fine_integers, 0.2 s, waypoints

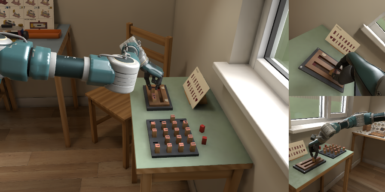R 669 -184 67, 0 1 -100, 77 -64 -1, 4, tips 15 33 125, 16 59 126, 7 45 63, -10 43 56, -22 42 51. Base. Camera -125 -894 687, 61 59 -53, 71 -71 3
66922,-18369,6724,-28382,-13212,-29,397,1537,3311,12457,1554,5936,12594,661,4480,6276,-1003,4333,5569,-2174,4168,5081,0,0,0

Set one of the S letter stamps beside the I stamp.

66906,-18442,6480,-28392,-13295,-250,0,1665,4213,12145,1676,5019,12320,656,4486,6273,-1017,4362,5550,-2134,4167,5079,11,5,2
